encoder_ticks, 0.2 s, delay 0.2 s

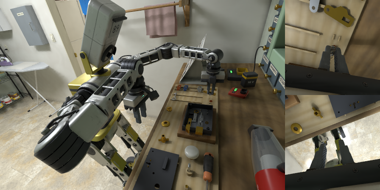R joints 114 50 -83 129 -61 100 -85, 294 -160 159, 0 0 -100, -22 -97 0, 30. L joints 102 28 -102 60 -78 89 -62, 576 215 66, 0 0 -100, 100 -4 0, 11. Torso joints 380. Base. Camera 491 -573 539, -33 79 -52, 94 31 -14
3347,2618,1105,3510,1349,3181,1079,30,3203,2364,884,2726,1163,3065,1345,11,380,0,0,2048

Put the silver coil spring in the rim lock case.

3347,2618,1105,3510,1349,3181,1079,30,3243,2314,913,2857,1184,3084,1513,0,380,0,0,2048
